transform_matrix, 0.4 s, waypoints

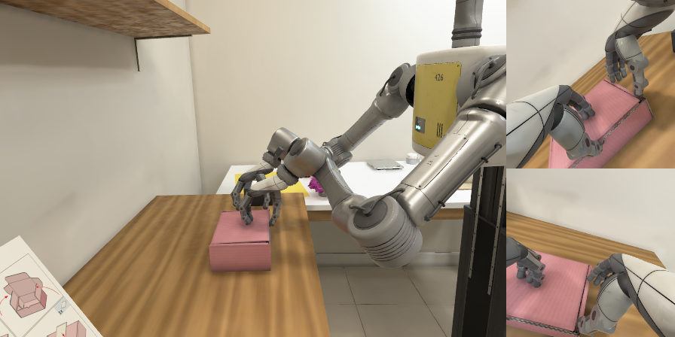R 606 -147 89, 4 35 -94, 98 -22 -4, 69, tips 12 8 133, 25 93 135, 6 93 135, -11 94 131. L 580 -27 92, 11 -3 -99, -97 23 -11, 49, tips 13 -19 134, 24 -83 135, 7 -85 135, -12 -84 132. Base. Camera 603 935 489, -1 -97 -25, -100 2 -5
right matrix: 0.219 0.975 0.036 0.606 0.912 -0.218 0.349 -0.147 0.348 -0.043 -0.937 0.089; gripper: 0.069; thumb: 0.012 0.008 0.133; index: 0.025 0.093 0.135; middle: 0.006 0.093 0.135; ring: -0.011 0.094 0.131
left matrix: -0.232 -0.966 0.110 0.580 -0.973 0.231 -0.028 -0.027 0.002 -0.113 -0.994 0.092; gripper: 0.049; thumb: 0.013 -0.019 0.134; index: 0.024 -0.083 0.135; middle: 0.007 -0.085 0.135; ring: -0.012 -0.084 0.132
base: 0.000 0.000 0.000

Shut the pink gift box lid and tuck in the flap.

right matrix: 0.214 0.976 0.042 0.604 0.915 -0.215 0.340 -0.147 0.341 -0.034 -0.939 0.076; gripper: 0.067; thumb: 0.012 0.010 0.134; index: 0.025 0.091 0.136; ring: -0.011 0.093 0.131
left matrix: -0.231 -0.971 0.052 0.578 -0.973 0.231 -0.015 -0.027 0.002 -0.054 -0.999 0.078; thumb: 0.014 -0.018 0.134; index: 0.025 -0.083 0.136; middle: 0.007 -0.082 0.135; ring: -0.012 -0.083 0.132
